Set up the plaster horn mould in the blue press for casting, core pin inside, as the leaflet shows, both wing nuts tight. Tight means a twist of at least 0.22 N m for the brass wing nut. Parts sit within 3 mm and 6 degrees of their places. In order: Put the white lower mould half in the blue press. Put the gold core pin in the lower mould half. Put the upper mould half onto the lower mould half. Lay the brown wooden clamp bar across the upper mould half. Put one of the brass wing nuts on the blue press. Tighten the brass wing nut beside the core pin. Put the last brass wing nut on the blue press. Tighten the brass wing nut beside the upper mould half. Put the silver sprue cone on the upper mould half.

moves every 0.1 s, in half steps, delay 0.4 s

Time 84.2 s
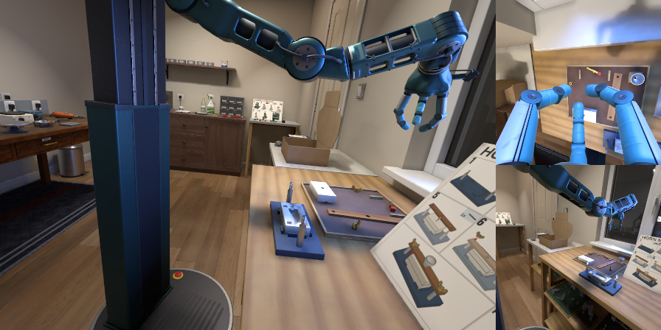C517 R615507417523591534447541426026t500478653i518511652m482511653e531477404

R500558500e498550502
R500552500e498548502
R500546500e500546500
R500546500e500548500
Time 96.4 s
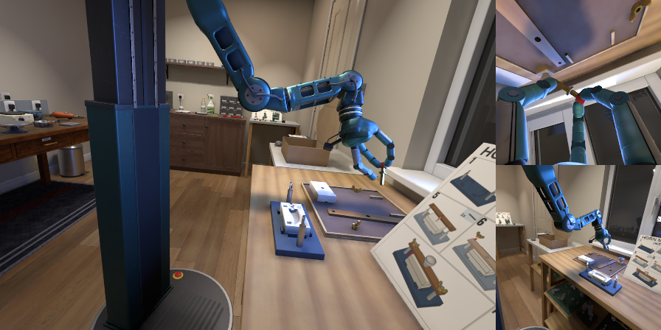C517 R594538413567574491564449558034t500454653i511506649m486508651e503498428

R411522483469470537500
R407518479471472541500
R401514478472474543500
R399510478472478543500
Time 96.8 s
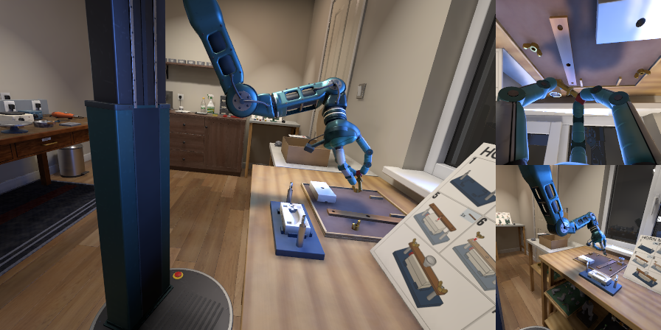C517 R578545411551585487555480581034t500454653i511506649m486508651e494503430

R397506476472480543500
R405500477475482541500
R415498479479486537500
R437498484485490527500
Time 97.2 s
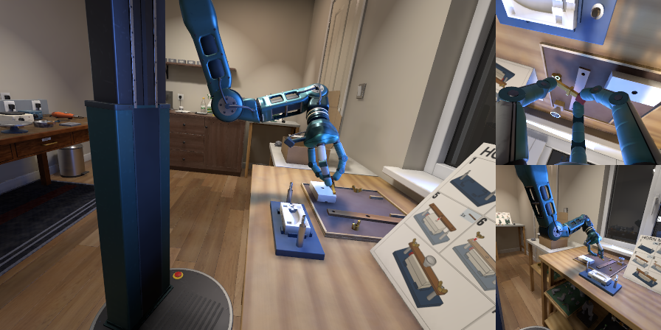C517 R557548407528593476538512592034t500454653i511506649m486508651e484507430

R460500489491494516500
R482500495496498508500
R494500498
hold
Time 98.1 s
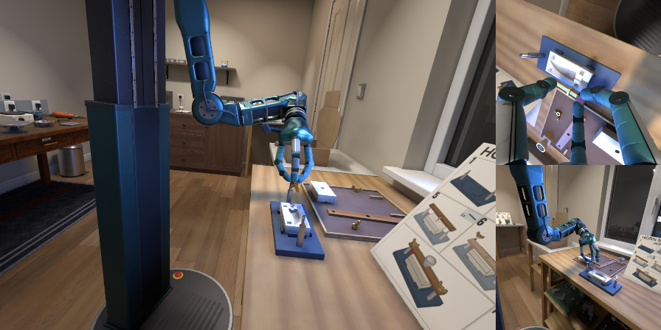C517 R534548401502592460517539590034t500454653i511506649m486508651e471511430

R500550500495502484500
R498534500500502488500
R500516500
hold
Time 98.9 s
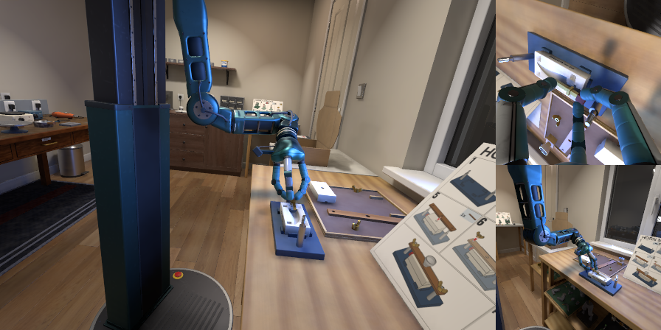C517 R534561400513588454527542587034t500454653i511506649m486508651e467511430

R500506500502496496500
R500508500
R500506500
R500504500500498500500
R500504502
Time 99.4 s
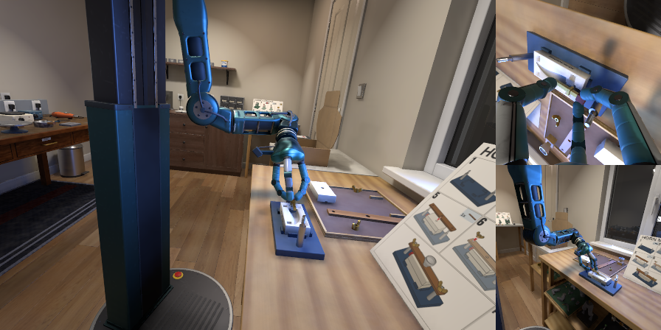C517 R534561400513588454526542587034t500454653i511506649m486508651e466511429

hold
R498502502
R496500500
R494500500
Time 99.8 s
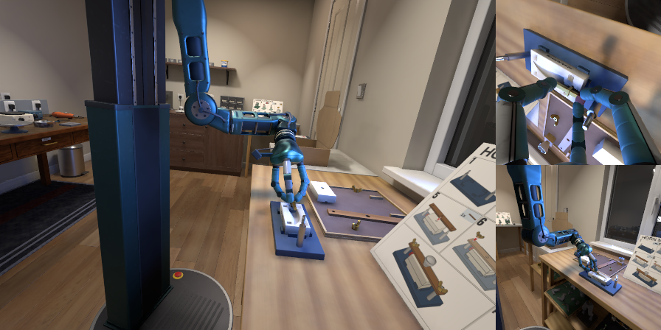C517 R534563401515588455525541588034t500454653i511506649m486508651e465512429

R494500498500500502500
R496502498500500506500
R502502498500500512500
R506500500501502516500
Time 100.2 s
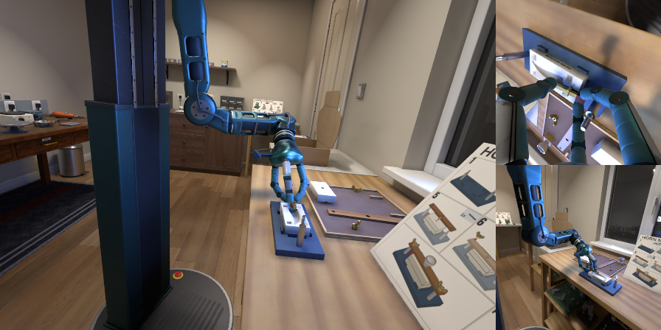C517 R534563401516588455525541588034t500454653i511506649m485508651e465512429

R508500500501502514500
R510500498500500510500
R506500498500500506500
R502502500
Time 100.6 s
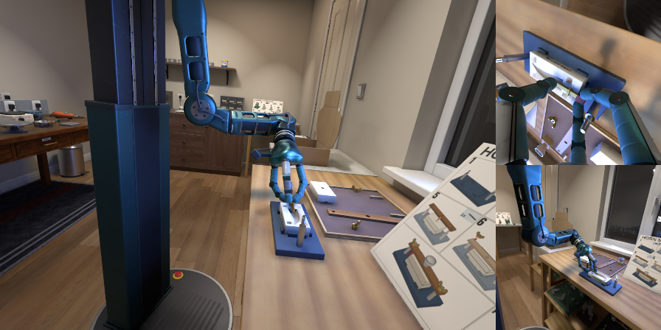C517 R533563401512589455523542588034t500454653i511506649m485508651e466512429

R500502500
R500502500
hold
hold
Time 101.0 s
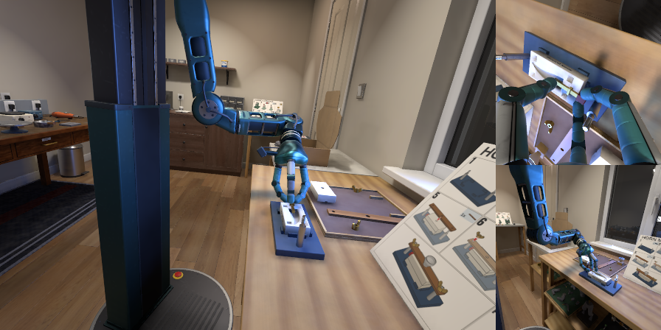C517 R534563401504589455520543588034t500454653i511506649m486508651e471511430

Ri496498498m504498498
Ri500500501m501500500
R500498498t500499500i501500500m499500500
R500494498t500498500i501501500m499501500
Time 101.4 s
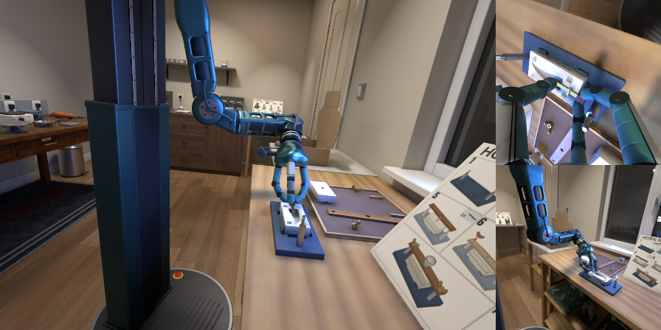C517 R534564401504589455520543588034t500454653i511506649m486508651e471511430

R500486500t500497500i502501499m498501499
R500476500t500496500i502501500m498501500
R500470500t500492500i514508502m489507501
R500472500t500487500i524514503m479512501
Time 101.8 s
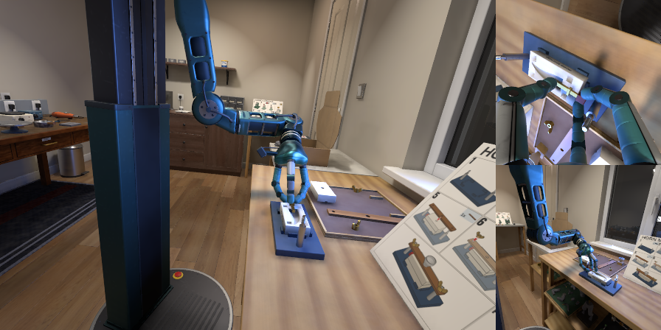C517 R534564401504589455520543588035t500453653i512507650m485509652e471511430

R500482500t500488500i527515503m475514501
Rt500494500i519511501
Rt500499500
R500500500t500503500
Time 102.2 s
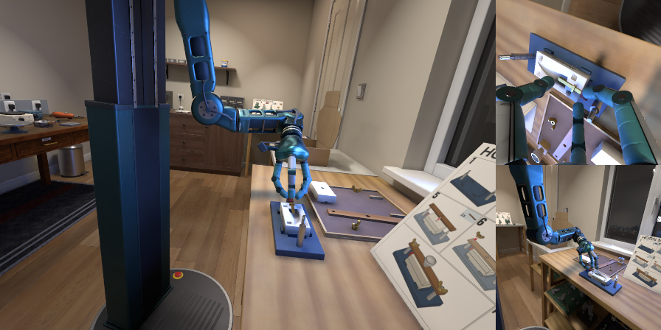C517 R534559400504589455520543588045t500448653i517510650m481511652e470511430

R500498500t500504500i502501500
R500488500t500504500e500490500
R500474500t500504500e500472500
R500458500t500504500e500458500
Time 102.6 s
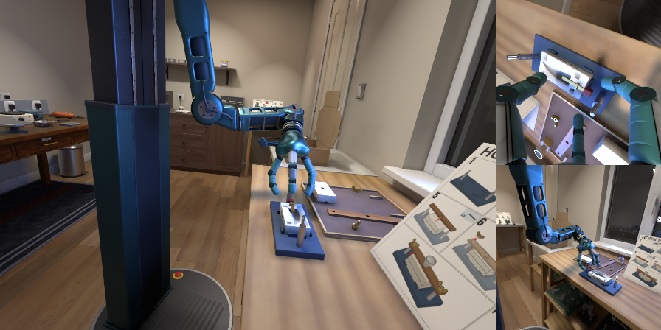C517 R534557400504589455520543588091t500438653i542525653m457525653e470511430

R500452500t500505500e500454500
R500454500t500505500e500456500
R500466500e500460500
R500482500e500476500
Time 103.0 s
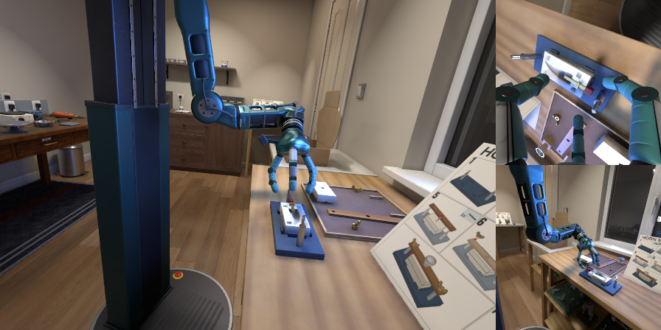C517 R534555400504589455520543588090t500442653i544525653m456525653e470509430

hold
R500500500
hold
hold
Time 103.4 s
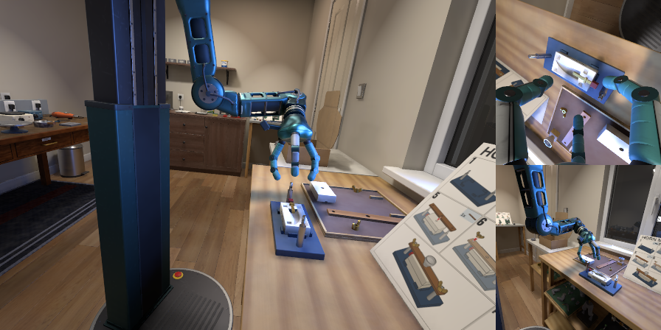C517 R534545400504589455520543588086t500448653i544525653m456525653e470499430

R506496508506500494500t500498500i502501500m497501500
R517494519514502487500
R531494539521506479500i502501500
R548496556529510471500
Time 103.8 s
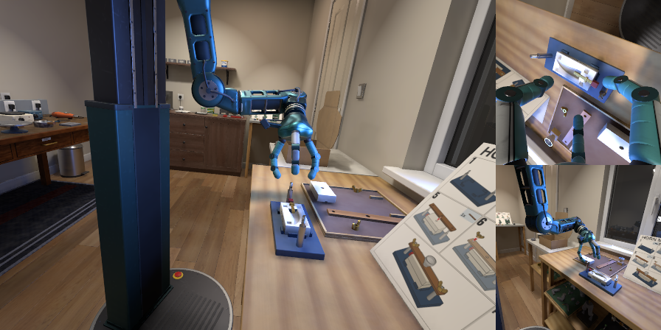C517 R534545400504589455520543588085t500449653i544525653m456525653e470498430

R563502574537516471500
R575510585541520478500
R579524589540522493500
R577536587534524507500
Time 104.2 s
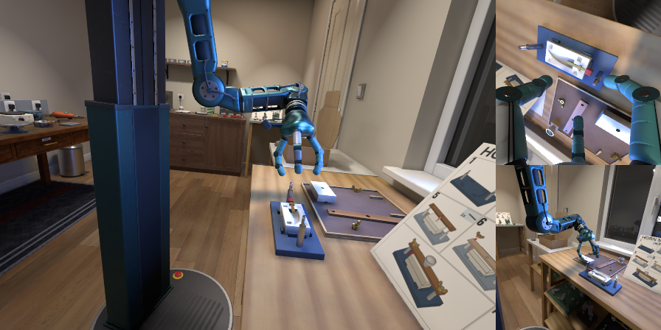C517 R538544406513593465527531591089t500447653i546526653m454527653e471498430

R567546574527520515500
R552548556521516519500
R531542535515510515500
R517530519508506510500
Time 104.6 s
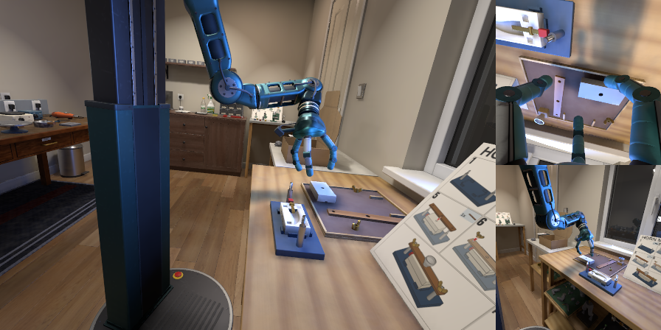C517 R554547425521597488543502590090t500447653i546527653m454527653e482495433

R504516508
hold
hold
hold
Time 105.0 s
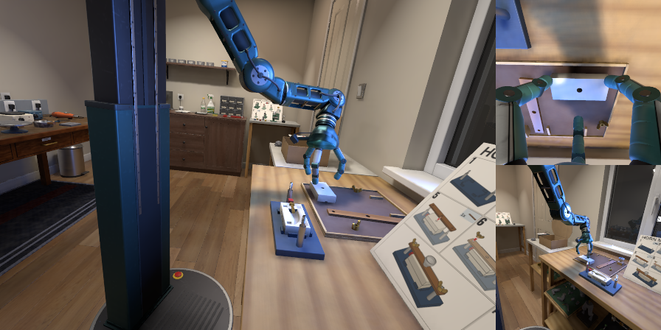C517 R563557436509600499553496585090t500447653i546527653m454527653e503485437

R502514498
R504528498500502500500
R506542498
R504544498
